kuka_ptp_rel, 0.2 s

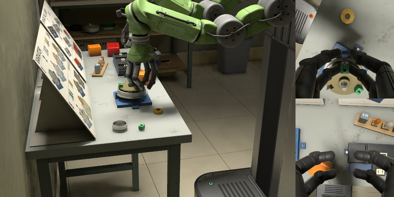R joints -11 -18 63 76 133 126 -129, 533 -117 126, 34 3 -94, 8 -100 0, 30, tips 18 -23 131, 18 23 131, -18 23 131, -18 -23 131. L joints -5 -2 57 55 121 144 -23, 527 165 74, -2 3 -100, 86 50 0, 13, tips 18 14 147, 18 -14 147, -18 -15 146, -18 15 147. Torso joints 754. Base. Camera 748 1464 605, -17 -90 -40, -98 19 -1

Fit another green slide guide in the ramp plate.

R: GRIP(29.6)
L: PTP_REL {A1 -0.04, A2 -0.04, A3 -0.29, A4 0.21, A5 0.21, A6 -0.27, A7 0.26}
L: GRIP(12.8)
